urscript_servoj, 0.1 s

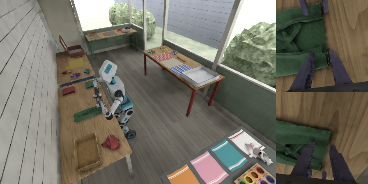R joints 64 52 -75 137 -108 71 -9, 326 -69 43, 11 43 -89, -99 1 -12, 37. L joints 77 44 -87 135 72 -72 0, 327 53 42, 11 -34 -93, -99 0 -12, 34. Torso joints 303. Base. Camera 387 1572 1506, -32 -70 -64, -89 45 -5
servoj([1.1125, 0.9058, -1.3089, 2.3904, -1.8866, 1.2383, -0.1560]) # right
rq_move(182) # right
servoj([1.3476, 0.7652, -1.5236, 2.3547, 1.2598, -1.2591, 0.0069]) # left
rq_move(187) # left
set_torso([0.303])
set_base([0.000, 0.000, 0.0000])

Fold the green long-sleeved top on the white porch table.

servoj([1.0863, 0.9082, -1.3268, 2.3816, -1.9225, 1.2185, -0.1683]) # right
servoj([1.3225, 0.7685, -1.5429, 2.3495, 1.2209, -1.2425, 0.0033]) # left
set_base([0.000, 0.000, -0.0004])
